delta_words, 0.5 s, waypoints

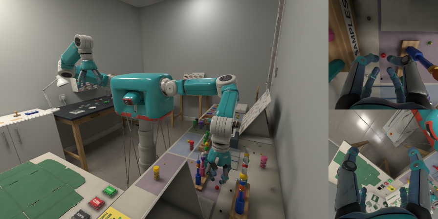R -405 98 857, 0 100 0, 85 0 -53, 126, tips 0 -73 123, 72 0 123, 0 72 123, -72 0 123. L 189 437 497, -1 100 0, -97 -1 -25, 28, tips 0 21 123, 21 0 123, 0 -21 123, -21 0 123. Base. Camera 496, -1 29 96, 100 5 0

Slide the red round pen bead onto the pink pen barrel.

R right 0 L right 1 down 49 away 2 tipaway 0 open 1t500500500i500500500m500500500r501500500 B500500500
